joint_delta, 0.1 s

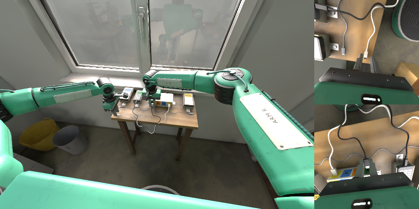R joints 92 -5 -111 60 -78 73 -117, 648 112 782, 0 -1 -100, 0 100 -1, 15. L joints 82 59 -96 105 82 -78 137, 558 332 773, 1 0 -100, -100 0 -1, 23. Torso joints 534. Base. Head 7 46. Camera 136 13 1326, 69 9 -72, 13 -99 0

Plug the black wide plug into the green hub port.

R499498500496500501498485 B500500500
